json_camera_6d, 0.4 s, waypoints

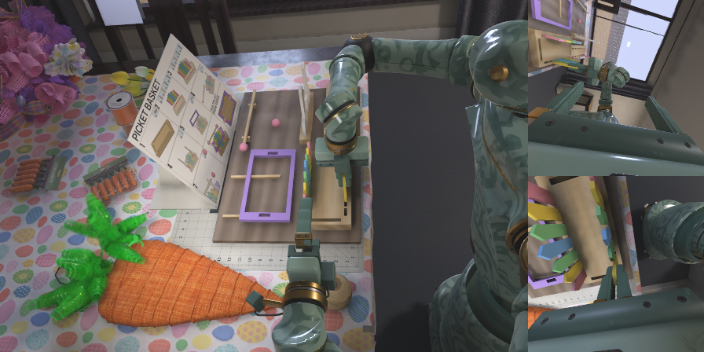R 184 10 1149, 17 65 74, 98 -2 -21, 5. L 79 87 860, 12 -76 64, -18 -65 -74, 110. Base. Camera 1011, -16 -65 -74
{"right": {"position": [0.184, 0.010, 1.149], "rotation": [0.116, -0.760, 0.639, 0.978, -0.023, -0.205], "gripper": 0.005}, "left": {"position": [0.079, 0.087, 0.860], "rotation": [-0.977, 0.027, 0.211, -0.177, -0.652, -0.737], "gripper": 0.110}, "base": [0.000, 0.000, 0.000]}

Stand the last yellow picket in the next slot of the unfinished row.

{"right": {"position": [0.186, 0.014, 1.156], "rotation": [0.115, -0.761, 0.639, 0.979, -0.022, -0.202], "gripper": 0.000}, "left": {"position": [0.079, 0.087, 0.860], "rotation": [-0.977, 0.026, 0.211, -0.177, -0.652, -0.738], "gripper": 0.110}, "base": [0.000, 0.000, 0.000]}
